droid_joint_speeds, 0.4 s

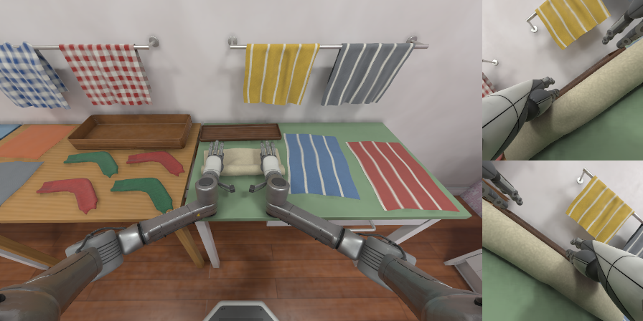R joints 27 26 -54 88 -36 -53 86, 704 -109 798, 57 0 -82, 82 0 57, 40, tips 30 104 102, 29 155 105, 5 166 110, -19 157 105. L joints 29 27 -59 88 -35 -55 89, 704 101 798, 57 0 -82, -82 1 -57, 40, tips 30 -104 101, 29 -155 105, 4 -166 110, -19 -157 105. Torso joints 727. Base. Head 0 46. Camera 135 0 1427, 70 0 -72, 0 -100 0

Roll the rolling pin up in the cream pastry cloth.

[0.00, 0.00, 0.00, 0.00, 0.00, 0.00, 0.00, 0.61, 0.000, 0.000, 0.000, 0.000, 0.000, 0.000, 0.000, 0.000, 0.000, 0.000, 0.000, 0.000, 0.00, 0.00, 0.00, 0.00, 0.00, 0.00, 0.00, 0.62, 0.001, -0.002, -0.003, 0.000, 0.000, 0.000, 0.000, 0.000, 0.000, 0.000, 0.000, 0.000, 0.000, 0.000, 0.000, 0.000, 0.00, 0.00]
